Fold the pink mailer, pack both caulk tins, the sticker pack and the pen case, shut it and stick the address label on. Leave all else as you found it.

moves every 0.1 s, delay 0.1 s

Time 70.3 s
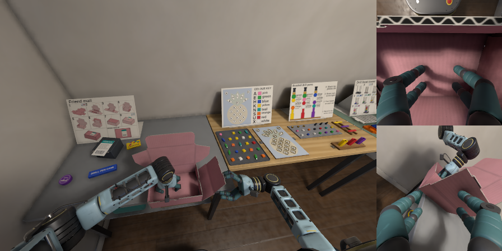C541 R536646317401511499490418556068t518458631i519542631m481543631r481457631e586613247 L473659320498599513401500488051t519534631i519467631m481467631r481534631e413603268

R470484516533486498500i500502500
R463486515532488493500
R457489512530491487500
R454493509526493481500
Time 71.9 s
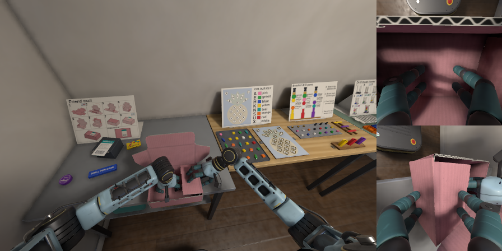C541 R507646323435575492425434491069t518457631i519543631m481543631r481457631e583611263 L474659320499599513401500488051t519533631i519466631m481467631r481534631e413603268

R499505500501500492500t500505500
R499508500502500485500t500506500r500501500
R499508501502500483500t500506500i500490500m500490500r500508500
R499507501502501484500t500504500i500489500m500489500r500508500
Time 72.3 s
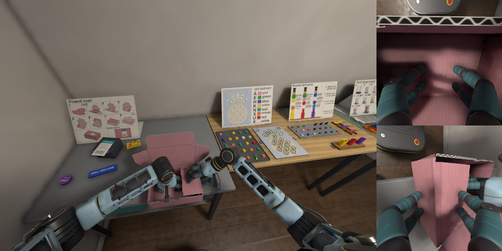C541 R507648323443582493419442490064t518462631i519543631m481543631r481460631e582611266 L473659320499599513401500488051t519533631i519466631m481467631r481534631e413603268

R499506501502501486500t500504500i500487499m500487499r500510499
R500505501502500487500t500506500i500490499m500489499r500509499
R501505501501500487500t500506499m500492499r500508499
R501505501501500488500
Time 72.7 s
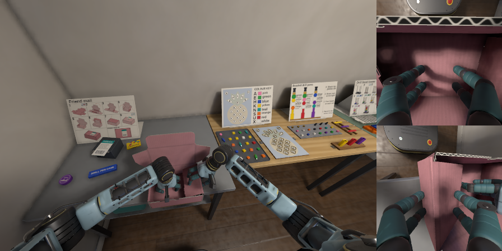C541 R507650323457590495410457490050t518467631i519534631m481534631r481467631e580610270 L474659320499599513401500488051t519533631i519466631m481467631r481534631e413603268

R501505501502500488500 Lt500496501i500496501
R501505501502500488500t500502500
R502505501501500488500
R502505501501500489500t500505500i500492499m500492499r500507499
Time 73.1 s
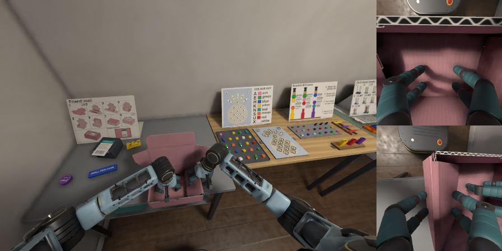C541 R508651323471596497405470489043t518471630i519530630m481530630r481472630e578609273 L474659320498599513401500488051t518533631i519466631m481467631r481534631e414603268

R502504501501500489500t500506500
R502504501501500489500i500493499m500493499r500506499
R502503501501500492500t500505499i500493499m500493499r500506499
Rt500505499i500492499m500492499r500507499
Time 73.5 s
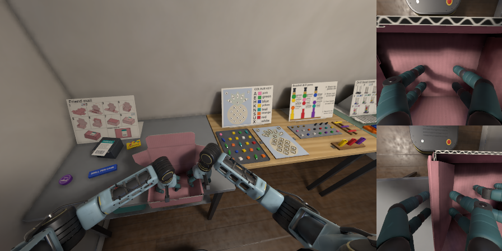C541 R509652323483599498402483489032t518476630i519525630m481525630r481477630e575609276 L474659320498599513401500488051t518533631i519466631m481467631r481534631e414603268

Rt500505499i500491499m500491499r500508499
Rt500506499i500490498m500490498r500509498 Lt501497500i500497501
Rt500507499i500490498m500490498r500510498 L500500501500500500500
Rt500508498i500490497m500490497r500512496
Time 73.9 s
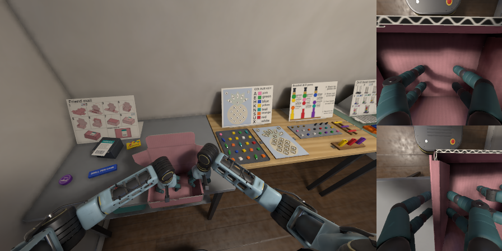C541 R509653323485599498402485489022t518481629i519519629m481519629r481481629e575609276 L474659320498599513401500488051t519533631i519466631m481467631r481534631e414603268

Rt500509498i500490497m500490497r500513496 Lt500497500
Rt500509498i500489497m500489497r500514496 Lt499500500
Ri500488496m500487496r500514495 Lt499502500
R500500498500500498500t500509497i500486495m500485495r500515494 L500503498t500503500
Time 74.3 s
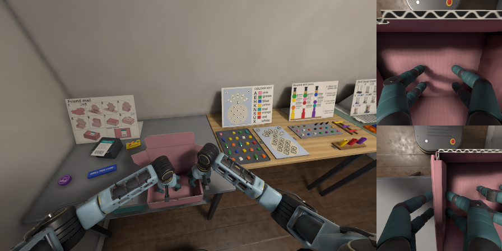C541 R509653322485599498402485489017t518483629i519517630m481518630r481484629e575609274 L474658319498599512401500488049t519531631i519465632m481467631r481534631e413602266

R501501498501500491500t500510497i500484494m500484494r500516494 L499509497502500500500i500499500
R502502498502500486500t500511496i500483493m500483493r500517493 L499513496503499500500
R503503499502500487500i500482492m500482492r500518492 L498514496t500501500
R505504500t500512495i500481492m500481492r500519491
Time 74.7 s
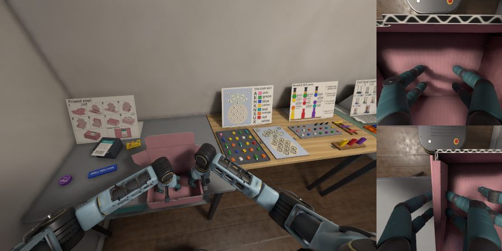C541 R509653323495600500401495488017t518484630i519517629m481517629r481484630e572608278 L474659320499599514401501488051t518532631i519465631m481466631r481534631e413603266

Ri500480491m500480491r500521490 L499514497500500501500t500502501i500501501
R506503500t500513494i500479491m500479491r500522489 Lt501503501
R506502500t500514493i500478490m500478490r500523488 Lt501504501i500502501
Rt500515493i500477489m500476489r500524487 Lt501504502i500503501
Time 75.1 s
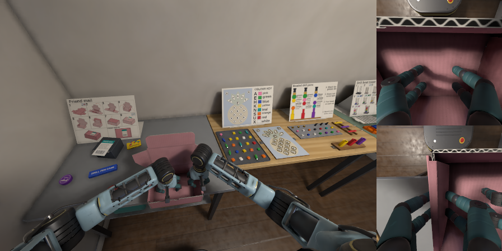C541 R510653323498600500401498488016t518484629i519517629m481517629r481485630e572608278 L474659320499599514401501488051t518531630i519464631m481466631r481534631e414603267

R505501500i500475488m500475488r500525487 Lt501505502
Li500503501
Rt500516492i500473487m500473487r500526485 Lt501505502i500504501
Rt500517492i500472486m500472486r500527484 Lt501505502
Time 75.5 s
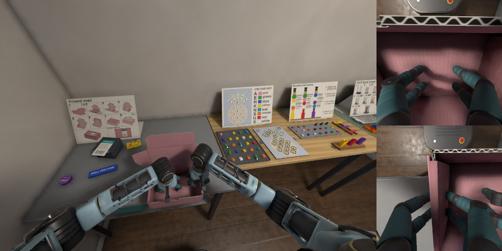C541 R510653323498600500401498488016t518485629i519517629m481517629r481485630e572608278 L474659320499599514401500488051t518532631i519465631m481466631r481534631e414603267

Rt500518491i500471485m500471485r500528483 L498514497t501505502i500504501
Ri500470484m500470484r500529482 Li500504501
Rt500519490i500469483m500469483r500530481 Lt501506501
Ri500468482m500468482r500531480 Li500505501
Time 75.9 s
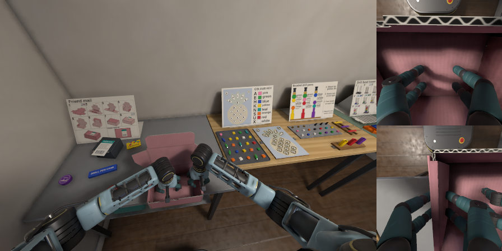C541 R510653323498600500401498488015t518485629i519517629m481517629r481485629e572608278 L474659320498599514401500488051t518532631i519465631m481466631r481534631e414603267

Rt500520490i500467482m500467482r500532480
Rt500520490i500468482m500467482r500532479 Lt501506502
Rt500520490i500474485r500531479 Li500504501
Ri500472484m500472483r500531478
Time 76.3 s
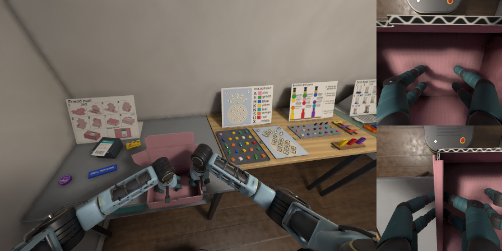C541 R510653323499600500401499489003t518490627i519509626m481510627r481491628e571608278 L474659320499599514401500488051t519534631i519467631m481466631r481534631e413603267

Ri500472483
R501499500m500471482
hold
R501498500 Lt501504501
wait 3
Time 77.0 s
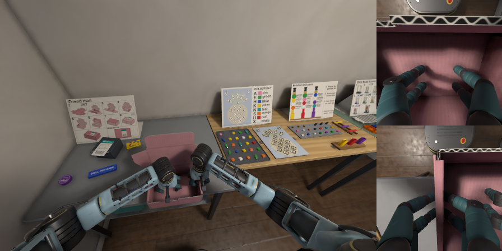C541 R510653323499600500401499489002t518491628i519510627m481510627r481491628e571608278 L474659320498599514401500488051t519534631i519467631m481466631r481534631e414603267

Li500503501
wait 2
R501501500 Lt501504500
R501505500
R501508500
R501511500 Lt501503501
R501512500
